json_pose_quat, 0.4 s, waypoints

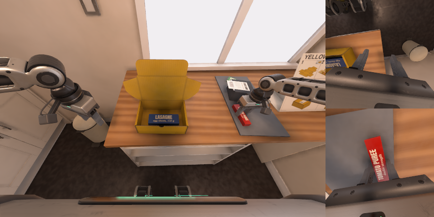R 455 -427 827, 0 0 -100, -6 100 0, 33. L 340 270 951, 0 0 -100, 34 94 0, 60. Base. Head 0 52. Camera 115 0 1308, 62 0 -79, 0 -100 0
{"right": {"position": [0.455, -0.427, 0.827], "rotation": [0.001, 0.029, -1.000, 0.001], "gripper": 0.033}, "left": {"position": [0.340, 0.270, 0.951], "rotation": [0.002, -0.173, -0.985, 0.000], "gripper": 0.060}, "base": [0.000, 0.000, 0.000], "head": [-0.001, 0.907]}

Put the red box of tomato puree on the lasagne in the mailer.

{"right": {"position": [0.452, -0.417, 0.899], "rotation": [0.001, 0.051, -0.999, 0.001], "gripper": 0.031}}
